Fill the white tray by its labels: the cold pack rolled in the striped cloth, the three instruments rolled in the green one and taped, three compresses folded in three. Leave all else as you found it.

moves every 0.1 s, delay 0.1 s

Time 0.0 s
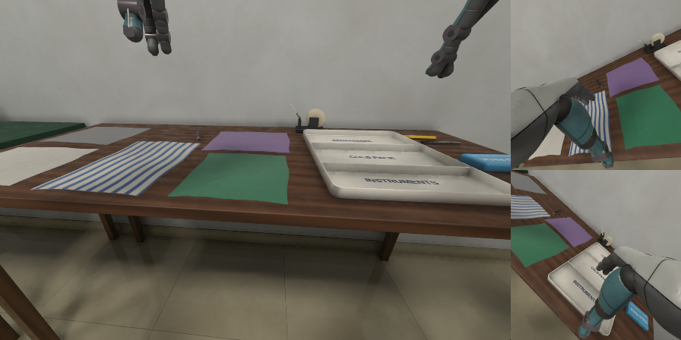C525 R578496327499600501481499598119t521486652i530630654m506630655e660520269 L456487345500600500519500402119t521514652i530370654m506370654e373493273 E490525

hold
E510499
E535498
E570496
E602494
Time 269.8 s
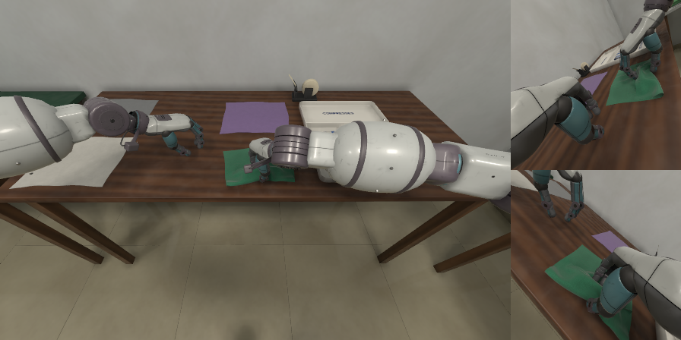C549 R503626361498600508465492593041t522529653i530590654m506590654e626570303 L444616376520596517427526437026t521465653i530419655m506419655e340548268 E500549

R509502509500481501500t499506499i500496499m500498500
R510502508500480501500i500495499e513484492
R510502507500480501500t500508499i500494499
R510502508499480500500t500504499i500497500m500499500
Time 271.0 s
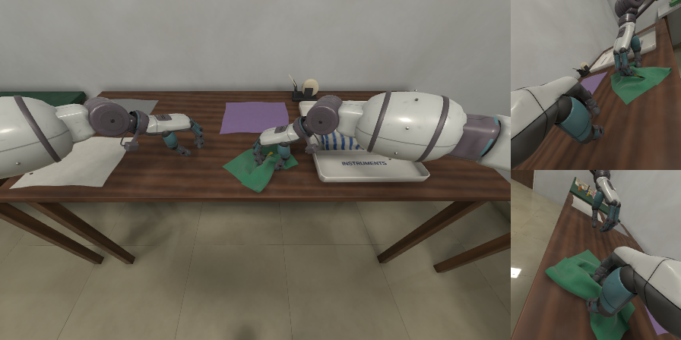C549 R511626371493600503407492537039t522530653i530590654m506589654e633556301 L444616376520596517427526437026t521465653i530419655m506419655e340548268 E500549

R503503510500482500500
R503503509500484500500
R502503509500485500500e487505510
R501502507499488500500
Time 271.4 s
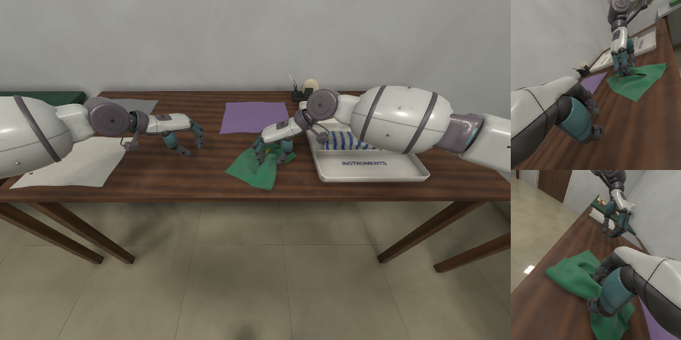C549 R513626375492600502401492512039t522530653i530590654m506589654e629560303 L444616376520597517427526437026t521465653i530419655m506419655e340548268 E500549

R501502506500491499500
R501503504500495499500
hold
hold
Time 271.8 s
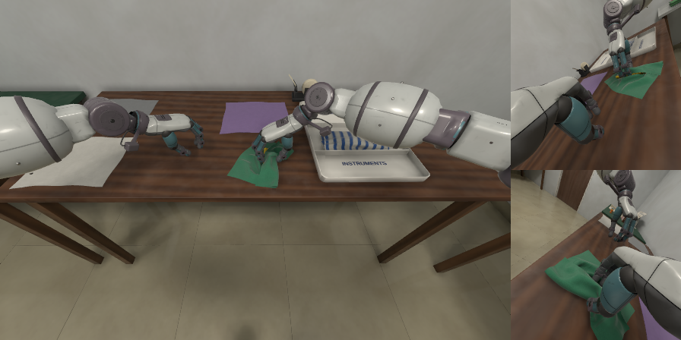C549 R513626376492600500400492499039t522530653i530590654m506589654e625561306 L444616376520597517427526437026t521465653i530419655m506419655e340548268 E500549

hold
hold
L501499503499503501500
L502498506499506502500
L504496510498509504500
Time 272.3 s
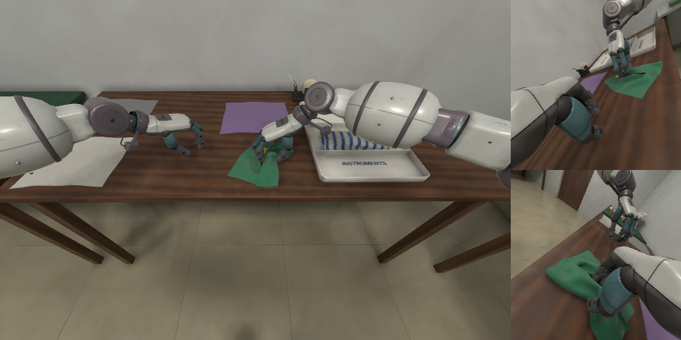C549 R513626377492600500400492499039t522530653i530590654m506589654e625561306 L444616376520597517426526438026t521465653i530419655m506419655e340548269 E500549

L505496512498511505500
L509494515498514506500
L511496515497515506500
Rt500502500 L513496516497516506500e522498532
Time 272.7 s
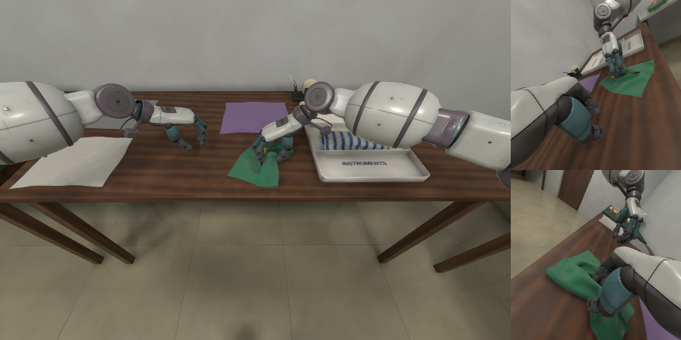C549 R513626377492600500400492499039t522530653i530590654m506589654e625561306 L445614381515598512416519450026t521465653i530419655m506419655e345549276 E500549

Rt499498500i500499500m500501500 L514497515497516507500
Rt499496500i500501500 L516496515498516507500
Rt499495500m500502500 L517498514497515507500
Rt499496500i500501500m500502500 L517499514497515507500
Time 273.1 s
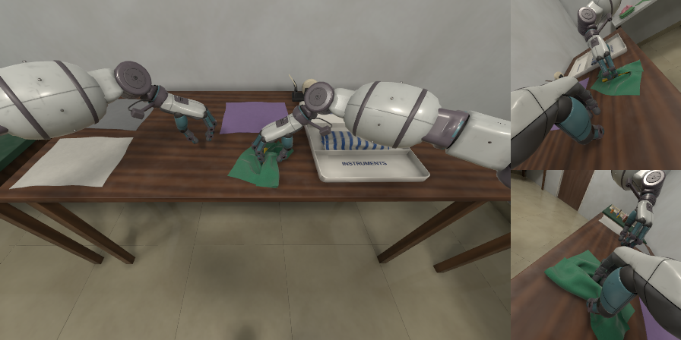C549 R513626377492600500400492499042t522528653i530590654m506590654e625561306 L451613387508600505405509470026t521465653i530419655m506419655e354549290 E500549

R500500500t499497501i499501501m500502501 L519499514497515506500
L521499513499516505500e532496530
Rt500498500i500501500 L522500513500515505500
Rt500498500 L525501513501515505500
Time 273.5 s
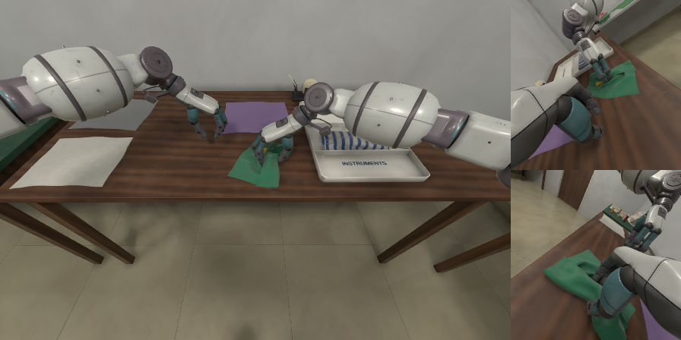C549 R513627376492600500400492499048t521524653i529592655m506592655e625561306 L458612392501600500400501492026t521465653i530419655m506419655e367548303 E500549

L529502513501515504500
R500501501t501500500 L533503514501515503500
Rt500501500m500501500 L535504514501514504500e544499527
L537505512501514504500e546497526
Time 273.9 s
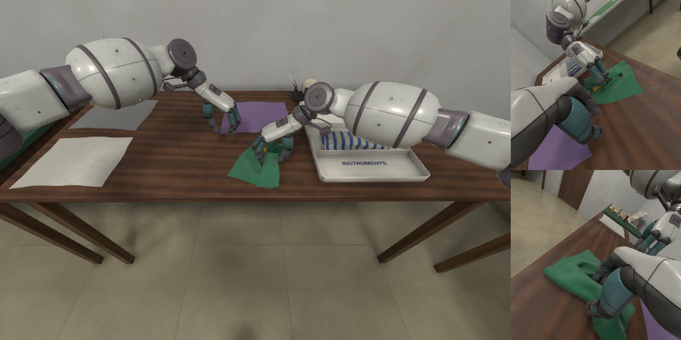C549 R513627376492600500400492499049t522523653i530592655m506592655e625561306 L469613398496600502401495513026t521465653i530419655m506419655e382549314 E500549

Rt499500500i500501500 L538505511501515504500e548498524
L537506510501515504500e549501521
R500501500i500501500 L536507509501515504500e549502518
Rt500499500 L534508507501514503500e546501515
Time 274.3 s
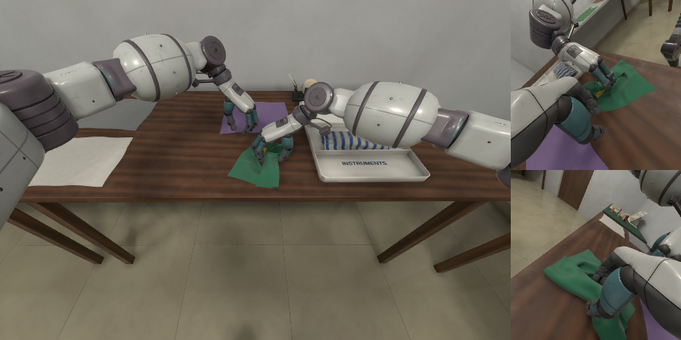C549 R513627377493600500400493499050t521523653i530593655m506593655e625561306 L484615403491599504406490534026t521465653i530419655m506419655e401549324 E500549

Ri500501500m500501500 L532510504501513503500e543503513
R500502500t500498500 L528513503501511502500e536504509
L524516502501508501500e530507506
R500503500 L517515501500506500500e522507503
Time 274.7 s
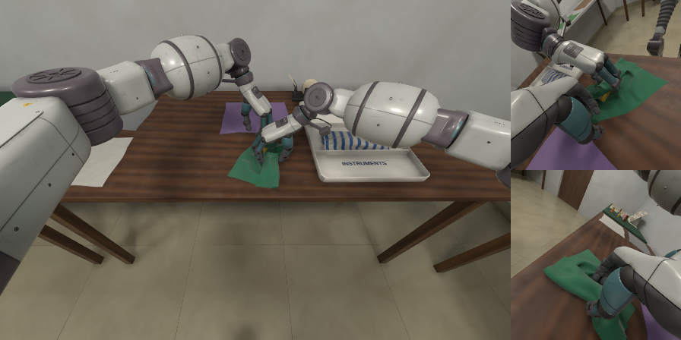C549 R513627377493600500400493499051t521523653i530594655m506594655e625561306 L498619405488599507415486551026t521465653i530419655m506419655e419550330 E500549

L512511501500504500500
Rt500498500 L506508500
hold
hold
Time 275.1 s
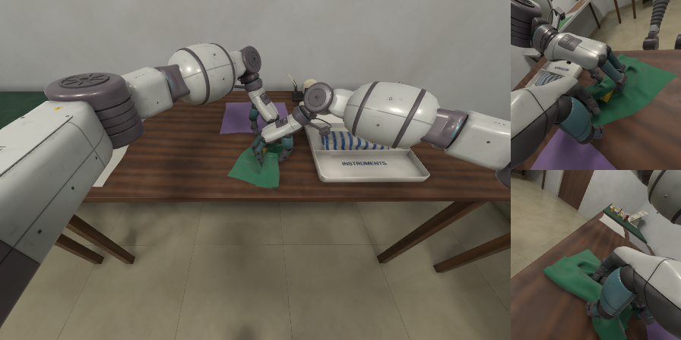C549 R513627377493600500400493499051t521523653i530594655m506594655e625561307 L503624405489599508418486556026t521465653i530419655m506419655e427553331 E500549

Rt500497500
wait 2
L500500501
hold
Rt500497501 L500500501
hold
